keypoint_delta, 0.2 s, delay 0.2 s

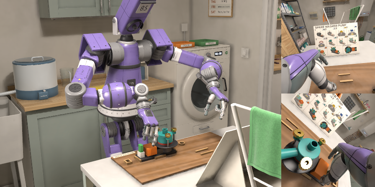R 21 574 1442, -16 98 -9, 48 0 -88, 42, tips 15 7 125, 15 85 126, 6 44 65, -10 42 57. L 328 502 1560, -34 88 -32, -69 0 73, 45, tips 15 -6 125, 15 -88 126, 6 -44 74, -10 -40 66. Base. Camera 665, -1 24 97, 100 3 0

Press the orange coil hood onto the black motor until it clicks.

R454419462532503526529504514t500497500i500504500m500500508r500498507 L500500500503500497497500503t500500500i500500500m500500500r500500500
